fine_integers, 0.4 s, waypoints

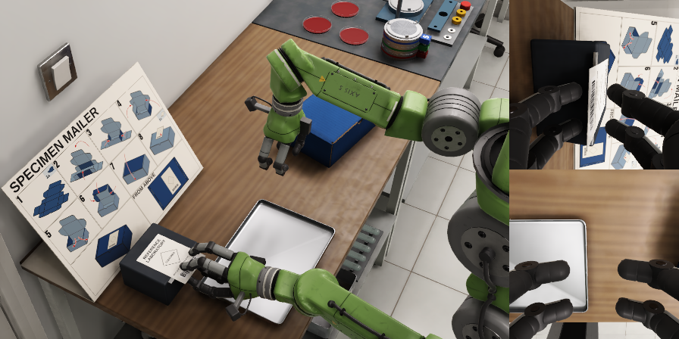R 530 -114 145, 3 0 -100, 3 -100 0, 36, tips 19 -26 131, 18 26 130, -18 26 130, -18 -26 130. L 574 170 79, 97 10 -21, 21 2 98, 21, tips 18 19 147, 18 -19 147, -18 -18 147, -18 19 146. Base. Camera 114 763 1129, 33 -61 -72, -87 -48 0
52951,-11412,14492,-31377,-415,-501,3627,1854,-2596,13071,1842,2631,13010,-1842,2572,13023,-1842,-2632,13039,57413,16956,7884,13096,14519,11717,2120,1812,1859,14691,1842,-1861,14666,-1842,-1848,14657,-1842,1881,14646,0,0,0

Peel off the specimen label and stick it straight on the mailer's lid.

52917,-11358,14513,-31375,-415,-494,3604,1853,-2649,13069,1842,2639,13002,-1842,2579,13015,-1842,-2640,13031,57377,16943,7897,13093,14525,11709,571,1811,907,14694,1842,-1138,14673,-1842,-1125,14665,-1842,1204,14652,0,-14,-1
